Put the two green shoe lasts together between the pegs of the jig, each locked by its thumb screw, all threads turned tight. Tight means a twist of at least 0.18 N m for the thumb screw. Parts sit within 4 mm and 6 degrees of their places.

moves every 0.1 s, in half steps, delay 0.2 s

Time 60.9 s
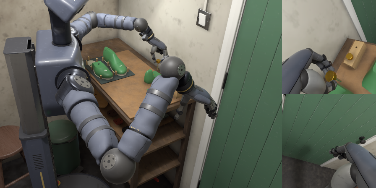C534 R555650447500600500596500527096t515488623i521606624m504606625r487607622l472604602e495650387 L534687612500600500400500493017t516468624i524436625m506436625r490457556l478458551e438647647

L413494577499458502500
L415496576499458502500
L415496576502458501500
L413496577502458501500
L413498577499458502500
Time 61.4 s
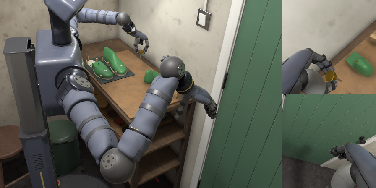C534 R555650447500600500596500527096t515488623i521606624m504606625r487607622l472604602e495650387 L509685634500600500411500454017t516468624i524436625m506436625r490457556l478458551e411643648

L415500578499458502500e427490475
L415502578500458500500e434496472
L415504576500460500500e439492470
L414506576502460501500
L418508571502462501500
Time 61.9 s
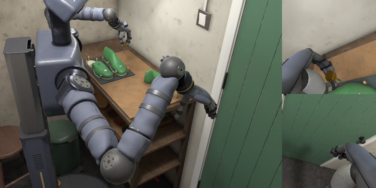C534 R555650447500600500596500527096t515488623i521606624m504606625r487607622l472604602e495650387 L485685655500600499437500422017t516468624i524436625m506436625r490457556l478458551e388639641

L430510561500466500500
L447514548500474500500
L465516534501482503500
L480512519501488503500
L493506505
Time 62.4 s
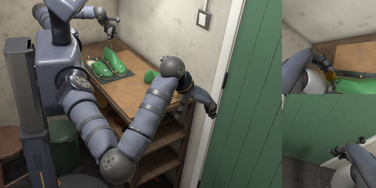C534 R555650447500600500596500527096t515488623i521606624m504606625r487607622l472604602e495650387 L465688673501600500466500406017t516468624i524436625m506436625r490457556l478458551e376636634

hold
Lt502471488m499515493
hold
hold
L501504498502500496500
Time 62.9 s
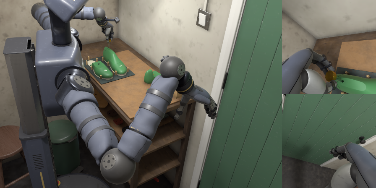C534 R555650447500600500596500527096t515488623i521606624m504606625r487607622l472604602e495650387 L462690675499600500471500404017t515468624i524436625m506436625r490457556l478458551e376635633

L500506496504500493500
L497506496
L498506499
L500508500
L500508500
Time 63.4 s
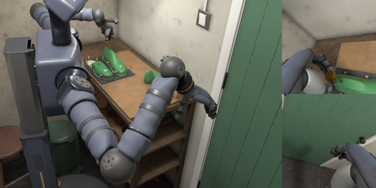C534 R555650447500600500596500527096t515488623i521606624m504606625r487607622l472604602e495650387 L462691675503600501471502404017t515468624i524436625m506436625r490457556l478458551e374635632

hold
hold
hold
L500512500
L500524500
L500528500
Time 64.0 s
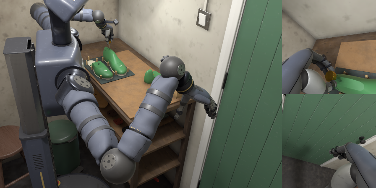C534 R555650447500600500596500527096t515488623i521606624m504606625r487607622l472604602e495650387 L462692675503600501471502404017t515468624i524436625m506436625r490457556l478458551e375635632

L500530500
L500528500
L498522499
L500514500e504508502
Re500500500 L500508500502504501500
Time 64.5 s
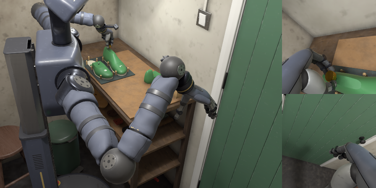C534 R555650447500600500596500527096t515488623i521606624m504606625r487607622l472604602e495650387 L462700675502600501471502404017t515468624i524436625m506436625r490457556l478458551e376635633

L500502500502522501500
L500502500500542500500
L499502502497554501500
L499502502497562501500
L500502500500564500500
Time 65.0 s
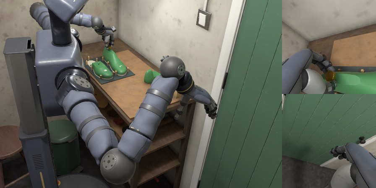C534 R555650447500600500596500527096t515488623i521606624m504606625r487607622l472604602e495650387 L462702675502600502456503410017t515468624i524436625m506436625r490457556l478458551e374634632

L498502499500562500500
L499502502500558500500
L498502504500556500500
L499502502500556500500
L501502503499562502500
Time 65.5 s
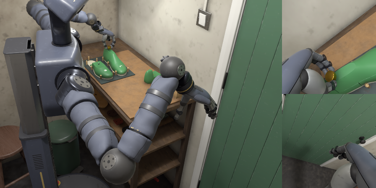C534 R555650447500600500596500527096t515488623i521606624m504606625r487607622l472604602e495650387 L462702675502600500414501449017t515468624i524436625m506436625r490457556l478458551e372630629

L501502503499574502500
L501502503500582500500
L501502503502594501500
L503502504502606501500
L504502502502612501500
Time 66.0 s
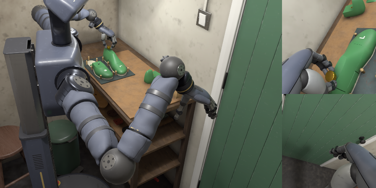C534 R555650447500600500596500527096t515488623i521606624m504606625r487607622l472604602e495650387 L461702676501600498401501511017t515468624i524436625m506436624r490457556l478458551e377639634

L504502502502614501500
L504502500501614503500
L504502500501612503500
L503500499502596501500
L503500499502570501500
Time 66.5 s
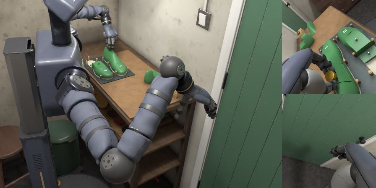C534 R555650447500600500596500527096t515488623i521606624m504606625r487607622l472604602e495650387 L462702676501600500460501592017t516468624i524436625m506436624r490457556l478458551e402643646

L501502498501540503500
hold
L500500500
hold
Lt501474489i498513495m500513494
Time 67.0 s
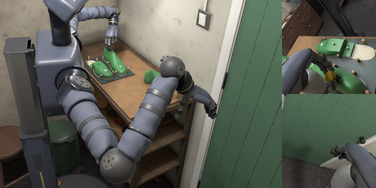C534 R555650447500600500596500527096t515488623i521606624m504606625r487607622l472604602e495650387 L462702676501600499513500599017t516468624i524436625m506436624r490457556l478458551e414644648

L500500500500502500500t500488496i499506498m500506498
L500498500500504500500t500501500i500499500m500499500
L502496501t500502500i500498500m500498500
Lt500502500i500497500m500497500
L500498500500498500500t500503500i500497500m500497500
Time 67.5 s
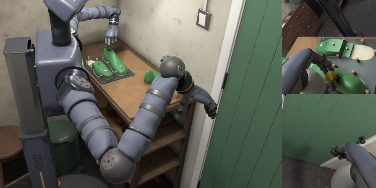C534 R555650447500600500596500527096t515488623i521606624m504606625r487607622l472604602e495650387 L462702676500600500515500599019t516470624i524435625m506436625r490457556l478458551e414644648

L498500499500492500500t500507500i500494500m500494500r500501502l500501502
L498500499500482500500t499507500m500496500r500502506l501503503
L499500497500474500500i500498500m500497500r500501504l501502505
L498500499502448501500r500503504l500501503
L496500498502414501500r500502504l500500502
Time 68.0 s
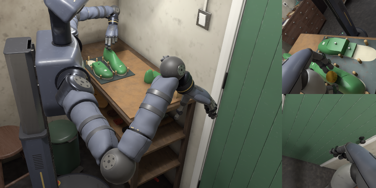C534 R555650447500600500596500527096t515488623i521606624m504606625r487607622l472604602e495650387 L462701676500600500506500600034t516477624i524428625m506429625r490459559l479460553e413644648

L496498498500394500500l500500502
Re499500502 L496498500499388497500e400496468
L497498501501388498500r500500502
L501500498501390498500l500500502
L499500497501396498500r500499501
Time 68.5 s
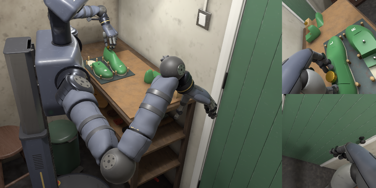C534 R555650447500600500596500527096t515488623i521606624m504606625r487607622l472604602e496650387 L462701676499600500427499568035t515478624i524429625m506429625r490461564l478461557e394642643

L499500497501404498500r500499501
L500498500501412498500l501500501
L500500500501426498500
L501500498500436500500e487462485
L503500499500438500500
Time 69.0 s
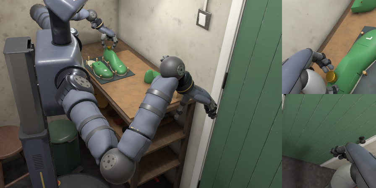C534 R555650447500600500596500527096t515488623i521606624m504606625r487607622l472604602e495650387 L462701676499600500401500483035t515478624i524429625m506428625r490460566l479461559e374636632

L501500498498438499500e500476496
L501500498498440499500e500496500
L500500500501440498500
L499500502500438500500
L501500503500426500500e522520520
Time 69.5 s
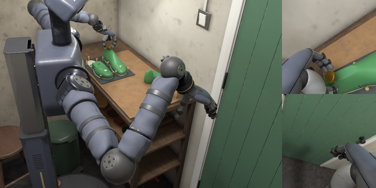C534 R555650447500600500596500527096t515488623i521606624m504606625r487607622l472604602e496650387 L462701675500600499427499432035t515478624i524429625m506428625r490460566l479461559e373629630

L504500502500414500500
L502500501500404500500
L500500500500394500500
L500502500499390502500
L503502499499388502500
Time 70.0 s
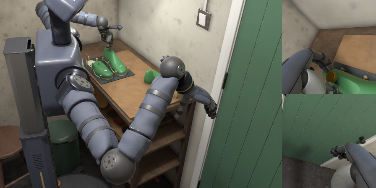C534 R555650447500600500596500527096t515488623i521606624m504606625r487607622l472604602e496650387 L462701675501600499487500401035t515478624i524429625m506428625r490460566l479461559e381634636

L503502499499400502500
L501500498498424504500
L499500497498452504500
L499500497499480502500
hold
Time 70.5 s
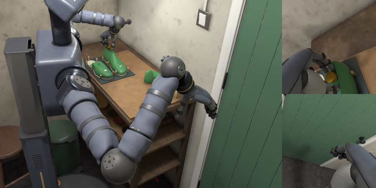C534 R555650447500600500596500527096t515488623i521606624m504606625r487607622l472604602e496650387 L463701675500600500575500434035t515478624i524429625m506428625r490460566l479461559e402641646

hold
hold
L501500503500502500500t500496500i500504500m500504500
L501500503500504500500
L500500500500504500500t500496500m500504500
Lt500497500i500504500m500504500
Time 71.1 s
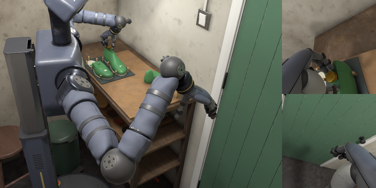C534 R555650447500600500596500527096t515488623i521606624m504606625r487607622l472604602e496650387 L462701675500600500578501437034t515478624i524429625m506429625r490460566l479461559e404642647

Lt500497500m500504500
Lt500497500i500504500m500504500
Lt500497500i500504500m500499500
L500500500498504499500t500497500i500504500m500499500
L500500500500522500500i499500500m500502500
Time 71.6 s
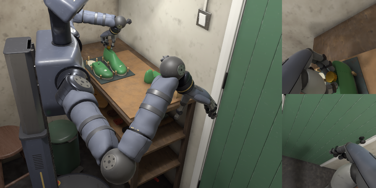C534 R555650447500600500596500527096t515488623i521606624m504606625r487607622l472604602e496650387 L462701676500600500577501436023t515473624i524435625m506435625r490460566l479461559e404642647

L500502500500544500500t500492498i499503499m500505499r500500498l500500498
L498502499501572498500r500500497
L498500499501596498500t500492497i499504498m500504498l501500497e417476470
L498500499500608500500t500491497i499505498m500505498r500500497
L498500499500610500500t500489497r500500497l501499498
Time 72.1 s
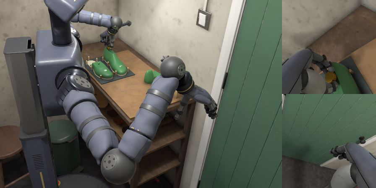C534 R555650447500600500596500527096t515488623i521606624m504606625r487607622l472604602e496650387 L463702676500600500551500414020t516471624i524436625m506436625r490460564l479461558e396639644

L497498501500610500500t500488497i499506499m500506498l500500498
L497500501498606499500t500487497r500500497l500500498
L497500501499588497500t499487496i499507498m500507498l500500498
L499498502501570498500r500500497l500500498
L499500502500562500500
